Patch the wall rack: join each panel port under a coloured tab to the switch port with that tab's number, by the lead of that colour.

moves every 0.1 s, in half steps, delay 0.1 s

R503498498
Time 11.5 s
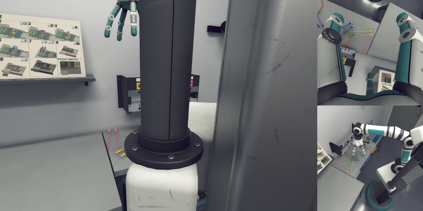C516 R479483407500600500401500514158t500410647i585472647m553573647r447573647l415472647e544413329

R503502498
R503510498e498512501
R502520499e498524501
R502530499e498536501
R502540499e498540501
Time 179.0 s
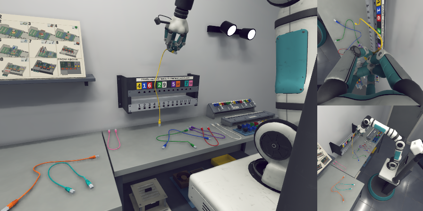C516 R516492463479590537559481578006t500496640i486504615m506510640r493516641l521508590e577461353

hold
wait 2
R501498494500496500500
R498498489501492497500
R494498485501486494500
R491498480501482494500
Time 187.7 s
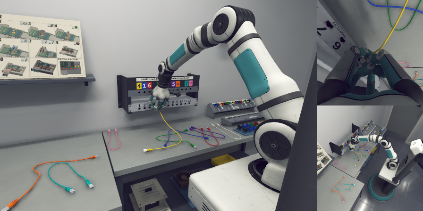C516 R501575487483596524419500442006t500496640i486504615m506510640r493516641l521508590e558478388

R502498503
R504500502
R506502501
R506502501
hold
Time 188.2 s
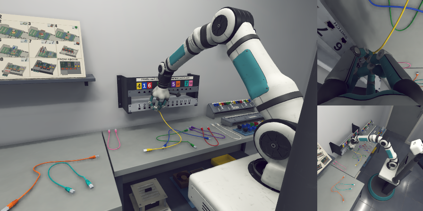C516 R501575487483596524419500442006t500496640i486504615m506510640r493516641l521508590e558478389

R506500501
R508500502
R508500502
hold
R504498499498502501500
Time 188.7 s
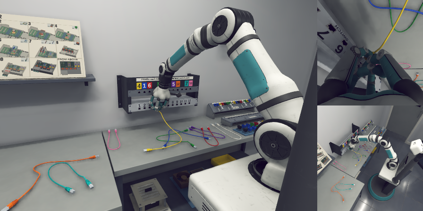C516 R502576488483595524419500441006t500496640i486504615m506510640r494516641l521508590e558478389

R503498501498504501500
R503498501501506502500
R500498500501508502500
R500498500500508500500
R500500500500508500500
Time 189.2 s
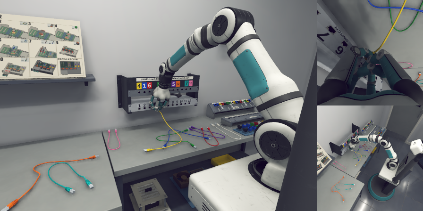C516 R502576488483595525417500445006t500496639i486504615m507510640r494516641l521508590e558478389

R499498498500508500500
R499498498500508500500
R497498499500508500500
R499498498500510500500
R499498498500510500500
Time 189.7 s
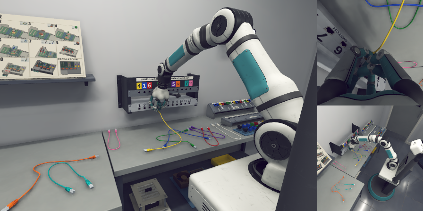C516 R501576488485595526413500451006t500497639i486504615m506510640r494517641l521508590e557478389

R499498498500508500500
R499498498500508500500
hold
R500498500
hold
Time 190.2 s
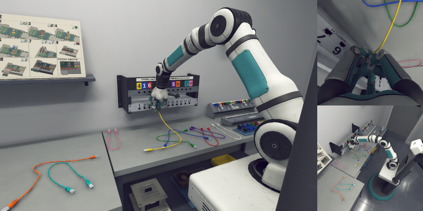C516 R501576488487595527409500458006t500496639i486504615m506510640r494516641l521508590e556479389

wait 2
R497498499500504500500
R497496499500506500500
R496496501501508502500
R496496501501508502500
R494494499501506502500
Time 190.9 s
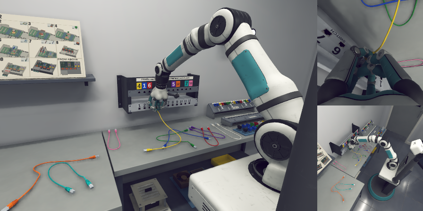C516 R500576488489596527408500461006t500496639i486504615m506510640r494516641l521508590e556479389

R494494502504504502500
R496492501507502503500
R497490502507500503500
R497490502507498503500
R495490503508498504500
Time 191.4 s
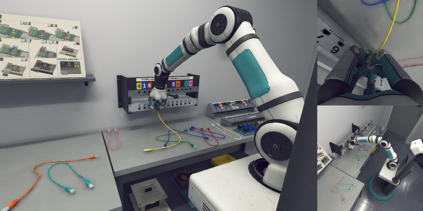C516 R500576487489595530406500465005t500496640i486504615m506510640r493516641l521508590e556478387

R495486503508500504500
R495486503508500504500
R496486505509500506500
R496486505511498505500
R496484505511498505500t500513490
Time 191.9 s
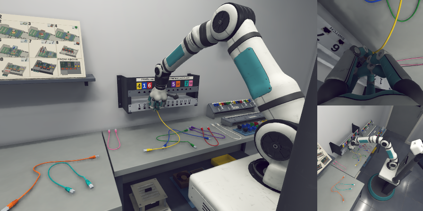C516 R499575487487593534406500465005t500495641i486504615m506509639r493514641l521508590e557476385

R496484505511498505500m496491494
R497486507
hold
Rt500514489r502491496
hold
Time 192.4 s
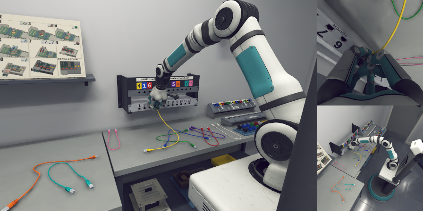C516 R499574487484590540407499464005t500494641i486504615m507509639r493514640l521508590e558475384

hold
hold
hold
hold
hold
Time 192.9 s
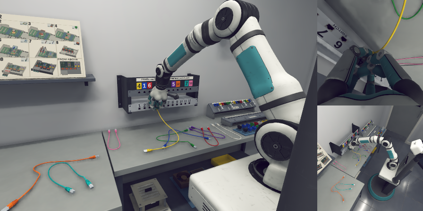C516 R499573487484590540407499464005t500495641i486504615m507509639r493514641l521508590e558475384

R497494507504500502500
R496494508
R495494511
R493494512504498502500
R493494512
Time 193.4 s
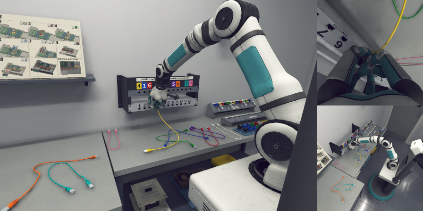C516 R499573488484590540406499465005t500494642i486504615m507508639r494513641l521508590e558475384

R493494514505500504500
R491494516505500504500
R491494518507498503500
R489494519507498503500
R491494518507498503500
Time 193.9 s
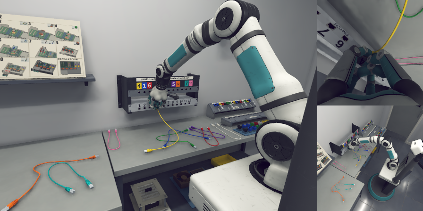C516 R498573489483589542406499465005t500494642i486504615m507508639r494513641l521508590e558475384

R490494517r502491496
hold
Rt500512491
hold
R491494516
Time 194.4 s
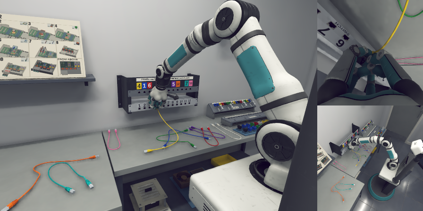C516 R498573489483588543407499464004t500494642i486504615m507507639r494513641l521508590e557475384

hold
hold
R493494512
R497496507
R498496501501500502500
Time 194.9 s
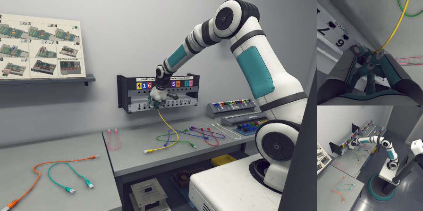C516 R498573489483588543407499464005t500493642i486504615m507507639r494513641l521508590e558475384

R502496496
R504498492500500500500
R507498488m496492494
Rt500512492m496491494r502490495
R505500489t500511492r504490495
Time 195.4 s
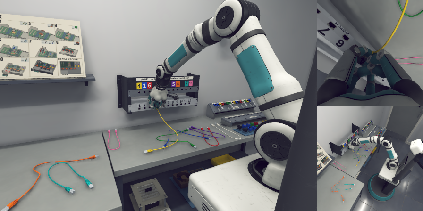C516 R498573489483588544406499465004t500493642i486504615m507507639r494513642l521508590e558474383

Rr504490494
R504500495497500499500
hold
hold
Rt500497498m504505500r496505500
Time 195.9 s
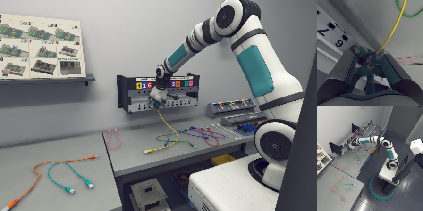C516 R498573488483588543406499465003t500494642i486504615m506506638r493512642l521508590e558474382

Rt500489502m506509504r495506500
Rm507512507r493508503
Rt500489502m503506505r497502504
Rt500491501m499499502r503495501
Rt500496500m497496501r504494501
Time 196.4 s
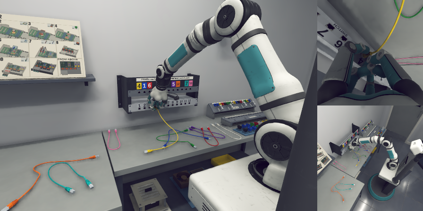C516 R499573487483589543406499465023t500483643i486504615m512516644r487519644l521508590e558474382

Rt500499500
Rm499499502r501498502
Rt500500501
Rr500499502
Rt500499501
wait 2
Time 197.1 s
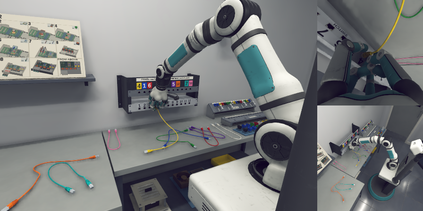C516 R499573487483589543406499465019t500479644i486504615m509513646r491513648l521508590e558474382

Rr499500498
hold
Rr497502499
R504498499r498501499
Rr499500500
Rr500498500
Rr502496500
R503492498r503494499
R506482491499500498500r504494499
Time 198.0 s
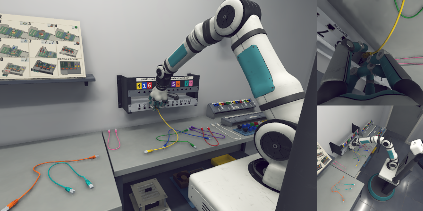C516 R499573487483589543406499465020t500479644i486504615m509513646r490514646l521508590e558474382

R509474484497500499500r503495499
R511470481494500499500r501498500
R518474466493498497500r499502501
R528478445493496497500m500500501r498504501
R536484425493496497500
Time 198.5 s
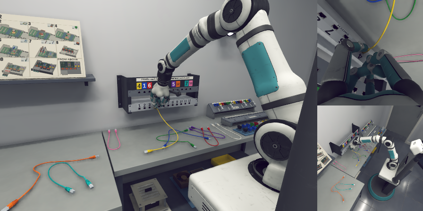C516 R502567481484591539407499464017t500479644i486504615m509513646r492510646l521508590e561471378

R539486418492496496500
R540488417491496497500r499501500
R540490417491494497500
R540490417491494494500
R540490417491496494500
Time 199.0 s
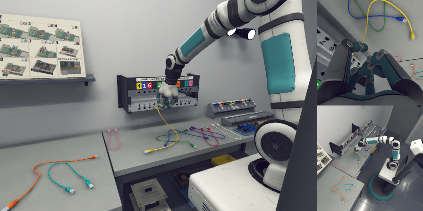C516 R512564459485593532408499460019t500479644i486504615m509513647r491513647l521508590e570464363

R533492434492498496500
R518496469
R506498494
R501500502
hold
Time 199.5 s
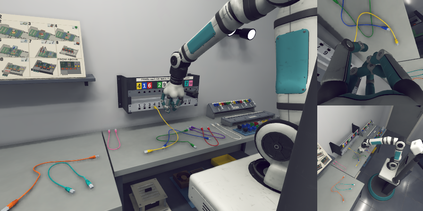C516 R517563449487595529409500458019t500479644i486504615m509513647r491513647l521508590e576461353

hold
R502498496497524499500t500509495i512496515m495492488r506492488l488495529
R501500494495550496500t500512490i566479538m496495487r504495487l438479561
R497500492495562496500t500507489i624460513m500500488r500500488l374458543
R498500494493564497500t500497494m504507496r496505495
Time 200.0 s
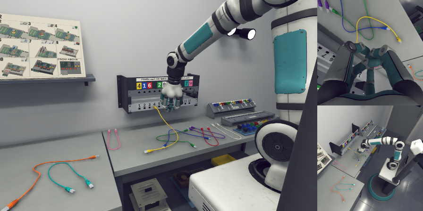C516 R517564448496596528402501481010t500486639i513494643m508510639r493509638l501500630e575462355

R500500493492564498500t500494496m504506497r496506497
R501500494492562498500m503505499l471491483
R501500494492562498500i509497492l489497492
R501500494493564500500m501501499r499501499l494498495
R501502494493562500500l494498495
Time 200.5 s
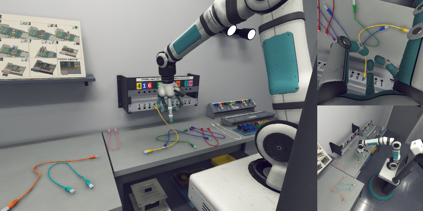C516 R516564446512598519408504538021t500481633i611464631m511515633r489515633l396466637e569464360

R501500494492562503500
R501500494492562503500l496499497
R501500494493562504500i501500500l496499497
R504500495493562504500l496499496
R504500495493562504500l496499497
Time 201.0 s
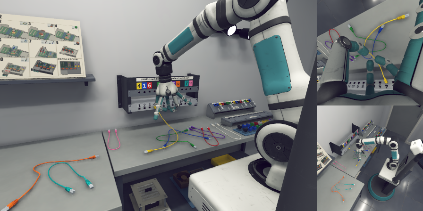C516 R516565444516599504443506582022t500481633i613463629m511515633r489515632l390464632e564466366

R503500493494562506500l496499496
R503500493494562506500l497499497
R503500493496560508500
R503500493497560507500
R503500493497562507500
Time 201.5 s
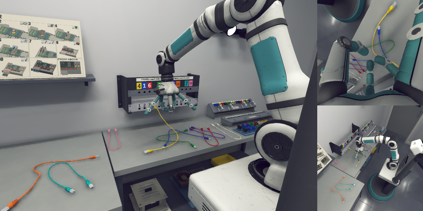C516 R516565443509599491496509600022t500481633i613463629m511515633r489515632l387463629e564467370

R503500493498562508500
R503502493500560510500
R504500492500560507500
R504500492500562507500
R503500491501562509500
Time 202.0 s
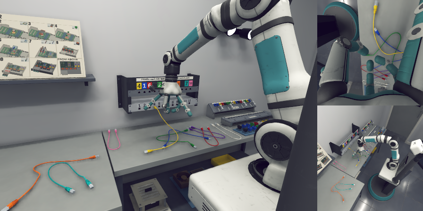C516 R516566441497599488546511588022t500481633i613463629m511515633r489515632l387463629e567466368

R504500492503560508500
R504500492504560507500
R502500492504562507500
R502500492506562508500
R502500492506560506500
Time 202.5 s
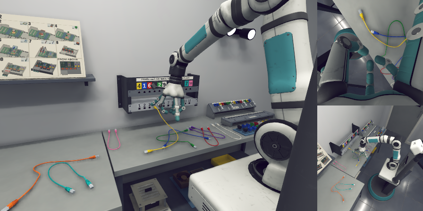C516 R515566439485599497588515545022t500481633i613463629m511515633r489515632l387463629e572463362

R503500491506560506500
R502500489506560506500
R502500489508562504500
R502500492508562502500
R500500493507558503500
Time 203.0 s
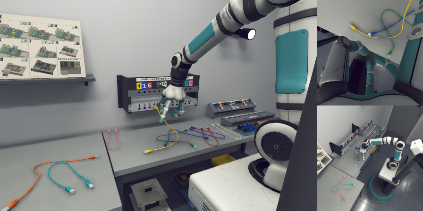C516 R515567437483598513598518491022t500481633i613463629m511515633r489515632l387463629e576461353

R501498494504536502500
hold
hold
hold
Rl503501502
Ri489504509l515505512
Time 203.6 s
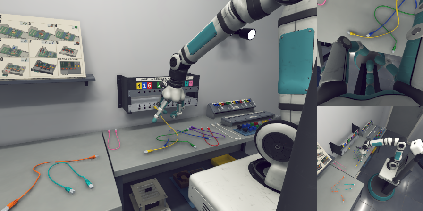C516 R515567437486597519594519471022t500481633i613463629m511515633r489515632l387463629e577461351

Rl517506513
Ri490503508l518506512
Ri492503505l519506510
Ri493502504l520506509
Ri494502503l520506507
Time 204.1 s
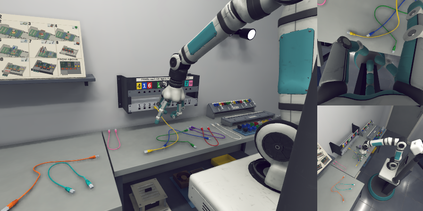C516 R515567437486597519594519471022t500481633i602467638m511515633r489515632l408470644e577461351

Rl520506506
Rl521507504
Rl521507503
Rl521507501
Rl521507500
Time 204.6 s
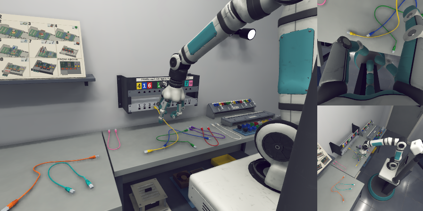C516 R515567437486597519594519471022t500481633i596469641m511515633r489515632l442481653e577461351

Ri494502503l520507498
Ri488504505l520507497
Ri480506508l520506495
Ri480506507l519506494
Ri480507505l519506493
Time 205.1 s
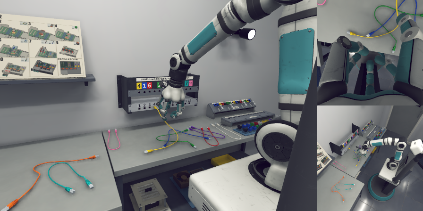C516 R515567437486597519594519471021t500482633i581473647m511515633r489515632l472491650e577461351

Ri480507504l518506491
Ri480507502l517506490
Ri480507501l516505489
Ri480506499l515505488
Ri480506498l514505487
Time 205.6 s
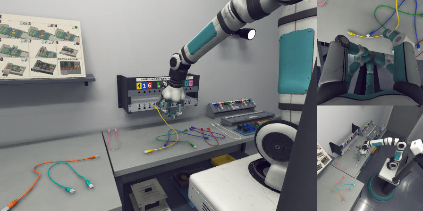C516 R515567437486597519594519471021t500481633i555482652m511515633r489515632l495499638e577461351

Ri480506496l513504486
Ri481506495l512504485
Ri481506494l511504485
R503502501497500499500i482506492l510503484
R503520501488500501500i483506491l506502487
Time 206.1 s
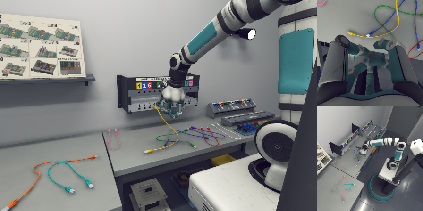C516 R515567437486597518594519471022t500481633i523492646m511515633r489515632l516505615e577461351

R504540499475500502500i483505490l504501490
R504548499468500502500i484505489l501501492
R503548501468500502500i485505488l500500493
R503548501468500502500i486505487l500500493
R504550499468498502500i487504486l499500493
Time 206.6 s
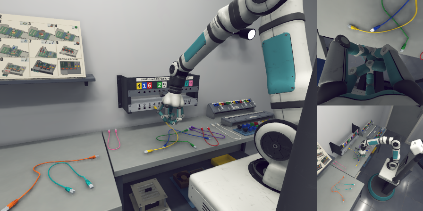C516 R515578436485599495594512467022t500481633i499500630m511515633r489515632l521507600e571464363

R506550498468498502500i488504485l499500494
R506550498468498502500i489504485
R504550499469496504500i491503486
R504550499469496504500
R504550499468496502500
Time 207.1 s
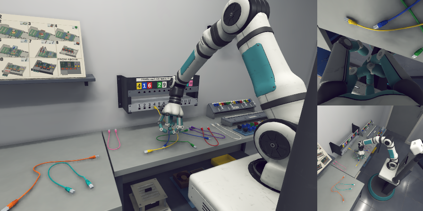C516 R516592435484592465594505467022t500481633i486504616m511515633r489516632l520507590e563472382

R503546498471496503500
R503528498482498502500
R503508498
hold
hold
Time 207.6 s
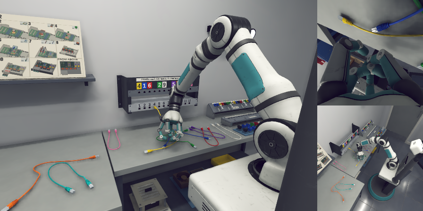C516 R516600435483585449595500469022t500481633i486504615m511515633r489515632l520507590e559482395

hold
R502504521509504496500
R504510541520508494500
R503512551525508490500
R503514551525508490500
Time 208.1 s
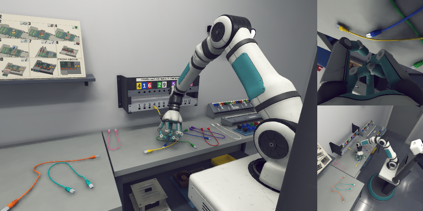C516 R516601441484589458594500465022t500481633i486504615m511515633r489515632l520507590e559482395

R502514549525510490500
R504514548525510490500
R503516539522508493500
R502522528517506493500
R501526512
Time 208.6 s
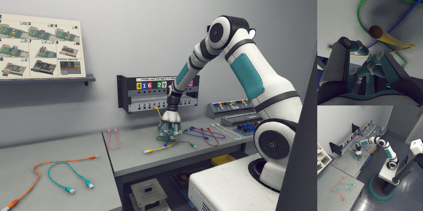C516 R516606454490597478591500458022t500481633i486504615m511515633r489515632l520507590e558482395

R499526498503502498500
R498520494
R499512496
R502510499
R503510498
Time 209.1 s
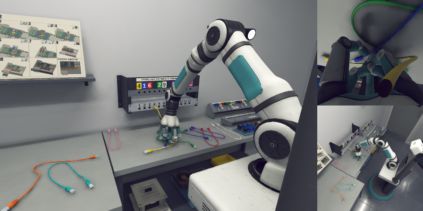C516 R516612454491598481590500457022t500481633i486504615m511515633r489515632l520507590e556484396

R503508498
R502504499
R501502497
R501500494
R499500488
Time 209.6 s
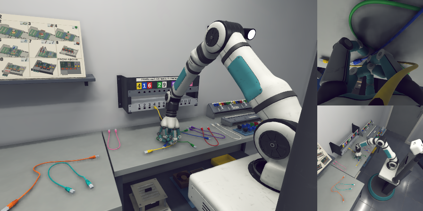C516 R516614454491598481590500457022t500481633i486504615m511515632r489515632l520507590e556485397

R497500485
R496498483
R496498483
R496500483
R497498485
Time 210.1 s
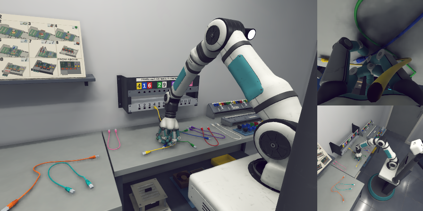C516 R515614451491598481590500457022t500481633i486504615m511515632r489515632l520507590e555484395

R495498486
R494498485
R496500483
R497500485
R499498491
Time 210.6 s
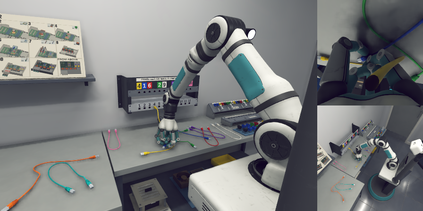C516 R513614447491598481590500457021t500481633i486504615m511515632r489515632l520507590e555483394

hold
hold
Rt500507504m494493501r505493501
Rt500511506
Rt500517498m495493501r505493501
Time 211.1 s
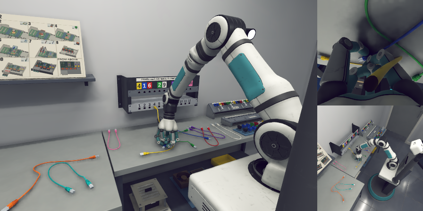C516 R513614446491598481590500457019t500482634i486504615m511514633r489515633l520507590e555482393

R503502498t500499505m495493500r506492499
Rt500515498m494491497r505492499
Rt500523485r505491497
Rm492490493r506489494
Rt500520483m492487490r506486491
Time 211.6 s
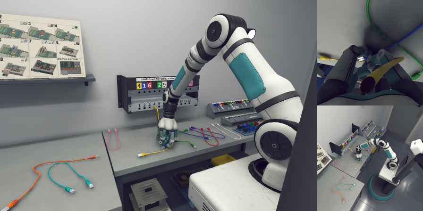C516 R512612446491598482590501457005t500494640i486504615m506509637r493513639l520507590e555482393

Rr506485491
Rt500519484
hold
Rr506484490
hold
R507510493t500513489
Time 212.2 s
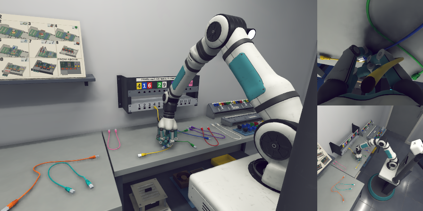C516 R512613446491598482590500457005t500495639i486504615m505510638r493514640l520507590e555482393

R509508492r505486491
R509502492r505487492
R508496494
R506488498
R505480504
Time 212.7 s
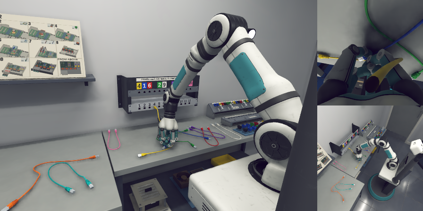C516 R513612445491598481590500457004t500494639i486504615m505509638r493513640l520507590e555481392

R505478504
R505480504
R504486502
hold
hold
